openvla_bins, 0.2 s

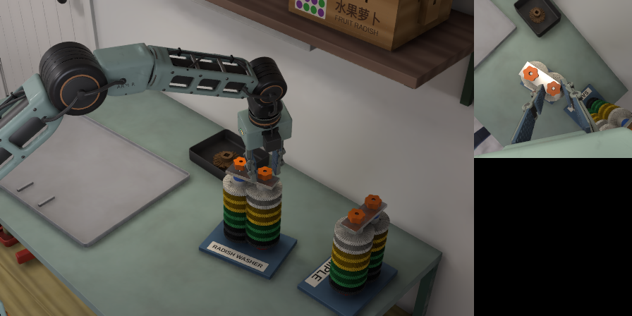R 59 23 1446, 3 58 81, 94 -29 17, 41. Base. Camera 1116, 0 -80 -59

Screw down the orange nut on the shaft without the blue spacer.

128 128 128 128 83 83 76 128 128 128
